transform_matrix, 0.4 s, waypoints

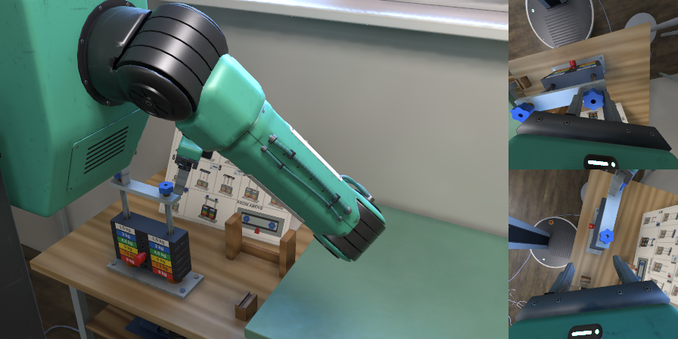R 374 -20 340, -1 35 -94, 92 38 13, 75. L 400 185 277, 0 0 -100, 42 91 0, 34. Base. Camera -443 -647 920, 77 42 -48, 48 -88 -1
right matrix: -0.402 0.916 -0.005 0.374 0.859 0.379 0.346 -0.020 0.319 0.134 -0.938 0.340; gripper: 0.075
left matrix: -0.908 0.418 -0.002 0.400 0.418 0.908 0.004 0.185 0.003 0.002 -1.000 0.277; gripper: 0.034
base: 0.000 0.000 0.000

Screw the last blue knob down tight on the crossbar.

right matrix: -0.402 0.916 -0.005 0.374 0.859 0.379 0.345 -0.019 0.318 0.134 -0.938 0.340
left matrix: -0.860 0.511 0.002 0.400 0.511 0.860 0.011 0.185 0.004 0.010 -1.000 0.278; gripper: 0.024
